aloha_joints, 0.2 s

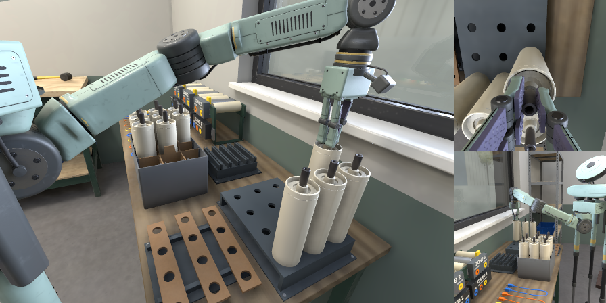R joints 31 115 87 61 68 104 46, 490 -544 230, -1 0 -100, 63 -77 -1, 13. Torso joints 605. Base. Camera -2 -407 403, 88 18 -44, 22 -97 5
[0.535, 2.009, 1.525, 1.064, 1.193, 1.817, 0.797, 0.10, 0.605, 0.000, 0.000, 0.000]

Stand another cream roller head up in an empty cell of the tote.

[0.553, 2.068, 1.501, 0.980, 1.175, 1.891, 0.838, 0.00, 0.605, 0.000, 0.000, 0.000]
